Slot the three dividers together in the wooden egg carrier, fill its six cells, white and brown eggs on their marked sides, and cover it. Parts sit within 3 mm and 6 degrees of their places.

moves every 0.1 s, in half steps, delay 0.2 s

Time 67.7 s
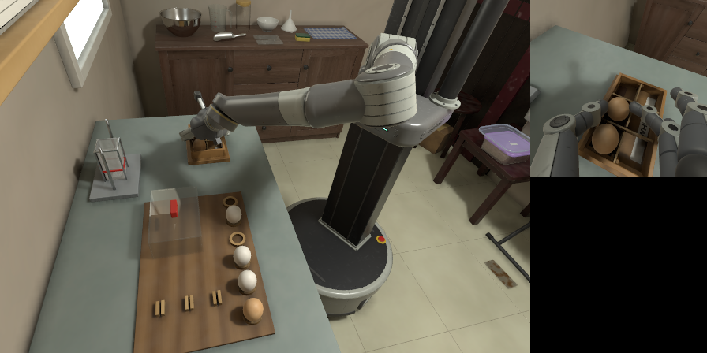C542 R454649471459568561582497558037t500469676i530594676m500529678r470595676e560561385

R500478498r500520488
R499466490500496500500i500516489r500517488
R498460478500492500500t500499500i500512491r500512491
R499460456500484500500i500510492r500509493
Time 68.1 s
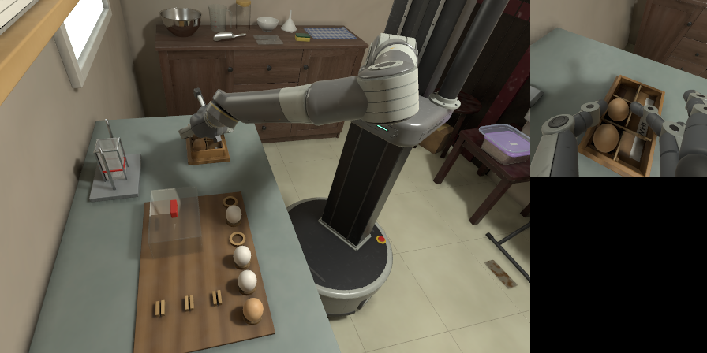C542 R454645470459568560581497559038t500468676i530614665m500530678r470615664e562558385

R501466432500476500500
R502474416500470500500i500503497
R505482410500466500500e546442508
R509486410500466500500
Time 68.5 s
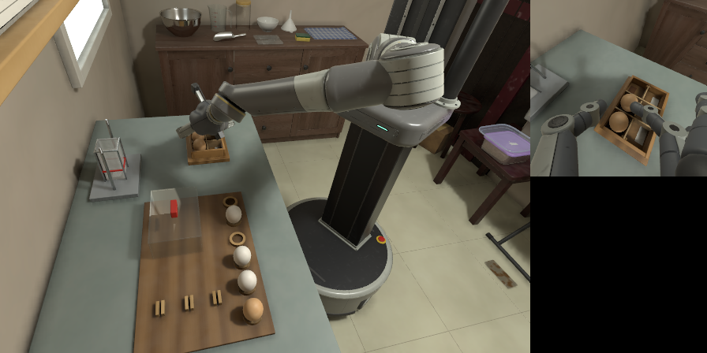C542 R454637456449568552570497572039t500468676i530624658m500530678r470624657e571549384

R513488411500466502500
R517492411500464500500i500501500
R517492413498464500500
R518494417498466500500
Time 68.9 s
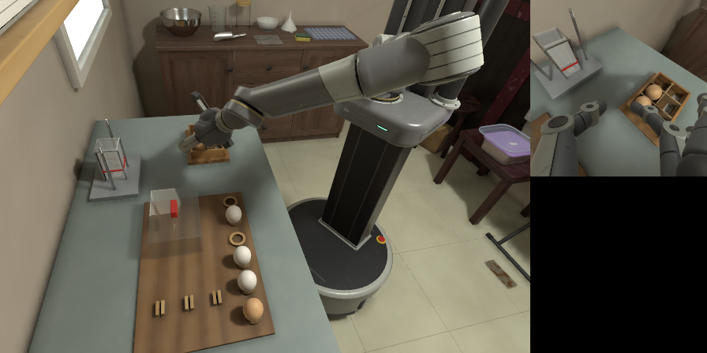C542 R456635436437568537548497588039t500468676i530625657m500530678r470624657e580536387

R523496415500464500500
R525496416500464500500
R524496418498464500500
R526496420498464500500
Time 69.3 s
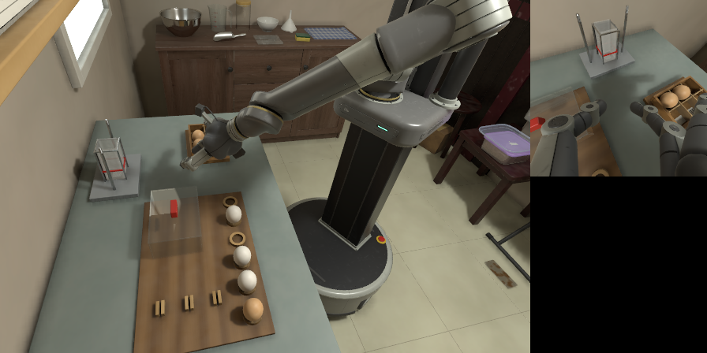C542 R460634416429568519523497597039t500468676i530625657m500530678r470624657e584523393

R530498420498464500500
R532498420498464500500
R532498422500464500500e485462537
R534498424500464500500e483468535
